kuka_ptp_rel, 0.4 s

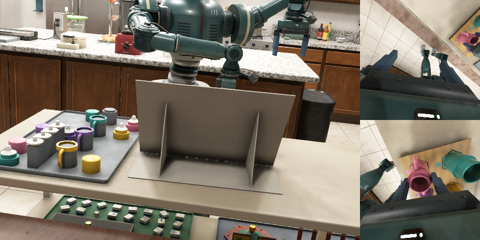R joints 82 11 -93 88 -98 86 13, 439 17 104, 0 -1 -100, 90 -43 1, 57. L joints -22 127 34 117 123 -81 42, 372 282 310, 0 0 -100, 0 -100 0, 110. Torso joints 446. Base. Camera 1753 -590 494, -91 30 -29, 29 95 8

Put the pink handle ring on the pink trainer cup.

R: PTP_REL {A1 -0.37, A2 0.00, A3 -0.27, A4 -0.08, A5 -0.33, A6 -0.34, A7 0.01}
R: GRIP(70.7)
